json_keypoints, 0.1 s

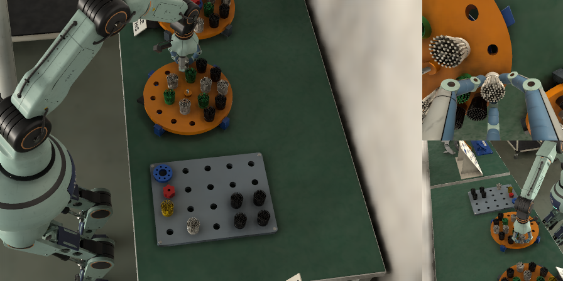R 436 333 67, 0 1 -100, 26 97 1, 25, tips 0 -22 144, 21 9 145, -14 10 143. Base. Camera 310 -954 1649, 9 52 -85, 99 -13 3
{"arm": {"points": [436.0, 331.8, 187.1, 430.5, 311.4, 66.8, 442.0, 355.0, 67.4], "thumb": [0.0, -21.8, 144.4], "index": [20.7, 8.7, 144.6], "middle": [-13.8, 10.5, 143.1]}, "base": [0.0, 0.0, 0.000]}

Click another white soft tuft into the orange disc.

{"arm": {"points": [435.9, 332.0, 178.5, 432.4, 318.5, 58.4, 440.1, 348.0, 58.7], "thumb": [0.0, 3.8, 130.4], "index": [-14.5, -8.3, 120.0], "middle": [14.0, -8.4, 121.7]}, "base": [-0.1, 0.0, 0.000]}
